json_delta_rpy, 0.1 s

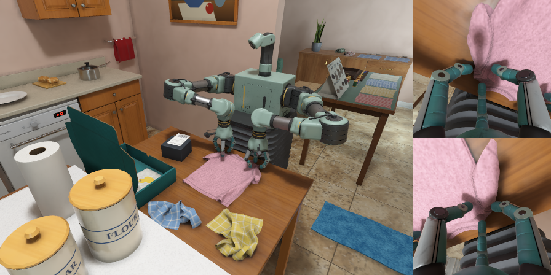R 341 -38 35, 0 0 -100, -87 -50 0, 40, tips 0 -28 146, 24 14 146, -25 14 147. L 340 145 35, 0 0 -100, 87 -50 0, 40, tips 0 28 146, 24 -14 146, -24 -14 146. Base. Camera 1210 536 710, -68 -54 -50, -61 79 -1

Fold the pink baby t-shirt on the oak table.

{"right": {"position": {"x": 2.8, "y": -0.9, "z": 12.8}}, "left": {"position": {"x": 0.5, "y": -1.3, "z": 11.5}, "rotation": {"roll": 0.0, "pitch": 0.0, "yaw": 1.2}}}
